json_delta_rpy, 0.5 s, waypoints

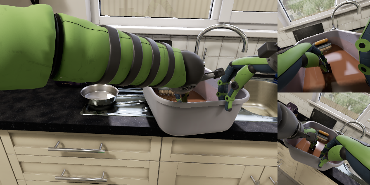R 590 -501 122, 15 17 -98, 97 18 18, 7, tips 15 27 147, 23 49 144, 5 50 144. L 682 -415 54, 29 -27 -92, -95 -17 -25, 0, tips 15 -36 146, 24 -49 144, 6 -51 143. Camera 164 -273 335, 91 2 -42, 3 -100 3

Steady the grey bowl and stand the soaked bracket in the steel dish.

{"right": {"position": {"x": -0.1, "y": -0.2, "z": -0.2}, "rotation": {"roll": -0.1, "pitch": 0.3, "yaw": 0.1}, "grip": 0.00, "thumb": {"thumb_x": 1.4, "thumb_y": 18.3, "thumb_z": -1.4}, "index": {"index_x": -2.9, "index_y": -13.3, "index_z": -6.3}, "middle": {"middle_x": 0.3, "middle_y": -5.9, "middle_z": -2.9}}, "left": {"position": {"x": 17.5, "y": 49.0, "z": 124.3}, "rotation": {"roll": 0.0, "pitch": -1.1, "yaw": 0.6}, "thumb": {"thumb_x": 2.2, "thumb_y": -18.6, "thumb_z": -2.8}, "index": {"index_x": -2.8, "index_y": 11.2, "index_z": -5.4}, "middle": {"middle_x": 0.3, "middle_y": 6.2, "middle_z": -3.1}}}
